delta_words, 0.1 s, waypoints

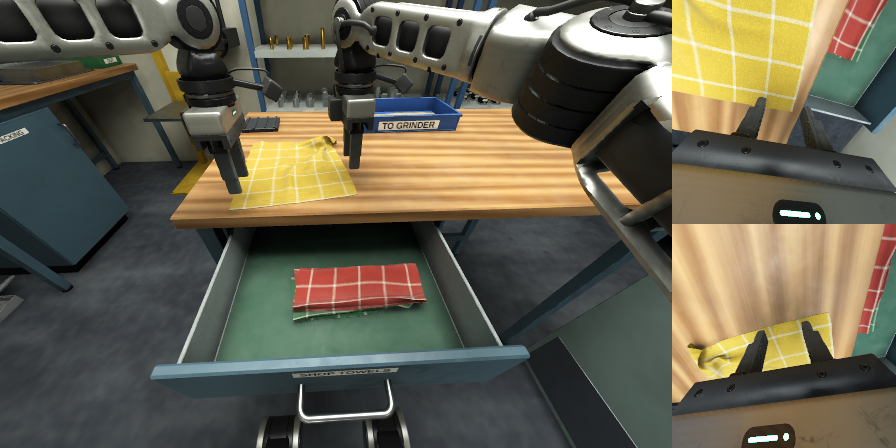R 32 218 443, 0 100 0, 16 0 -99, 49. L -174 212 347, 0 100 -4, 11 -4 -99, 49. Base. Head -3 43. Camera 1116, 0 68 73, 100 0 0

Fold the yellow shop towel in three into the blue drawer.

R left 9 down 7 away 10 tipaway 0 L left 15 down 8 away 34 tipnear 2 cw 2 B500500500 E501500
